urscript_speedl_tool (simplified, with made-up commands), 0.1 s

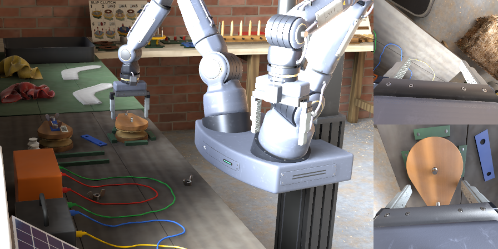R -184 618 2141, 0 100 0, -95 0 -30, 110. L 215 408 1308, 0 100 0, 76 0 -65, 110. Base. Camera 695, 1 29 96, 100 -3 0

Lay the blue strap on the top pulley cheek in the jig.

right: speedl(in_tool([0.003, 0.013, -0.135, 0.00, 0.00, 0.00]), a=5)
right: rq_move(0)
left: speedl(in_tool([0.000, 0.000, 0.000, 0.00, 0.00, 0.00]), a=5)
left: rq_move(0)
set_base([0.000, 0.000, 0.00])
